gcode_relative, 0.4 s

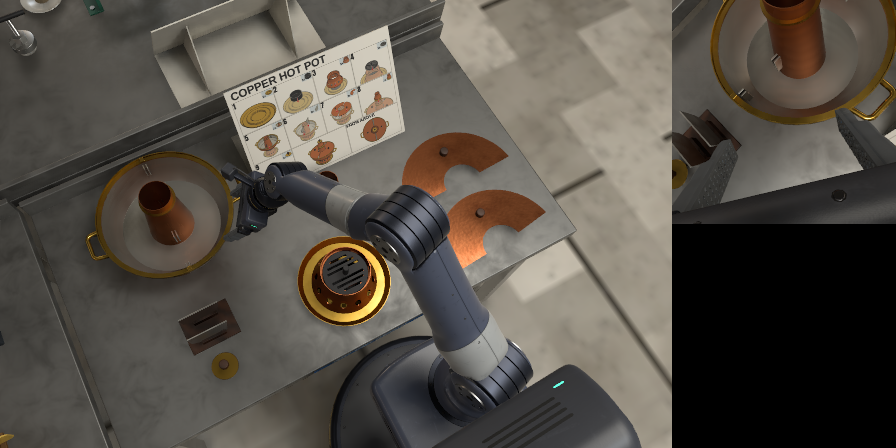R 589 277 964, 28 48 -83, 86 -52 -1, 92. Base. Camera 56 339 2195, 32 -19 -93, -45 -89 3

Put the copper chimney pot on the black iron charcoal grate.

G91 G1 X68.7 Y68.1 Z20.8 A1.1 B-0.5 C-7.4 S96.8
